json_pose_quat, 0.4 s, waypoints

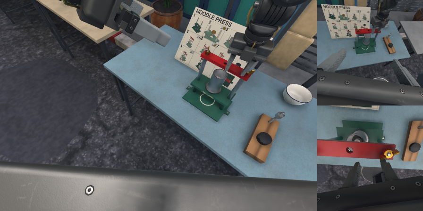R 524 -253 281, 0 0 -100, -37 -93 0, 47. L 402 41 512, 38 -67 -64, -86 -50 1, 110. Base. Camera 118 4 669, 52 3 -85, 6 -100 0
{"right": {"position": [0.524, -0.253, 0.281], "rotation": [0.001, -0.982, 0.189, -0.002], "gripper": 0.047}, "left": {"position": [0.402, 0.041, 0.512], "rotation": [0.217, 0.787, -0.449, 0.363], "gripper": 0.110}, "base": [0.000, 0.000, 0.000]}

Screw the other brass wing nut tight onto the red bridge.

{"right": {"position": [0.550, -0.267, 0.281], "rotation": [0.000, -0.996, 0.091, -0.001]}, "base": [0.000, 0.000, -0.001]}
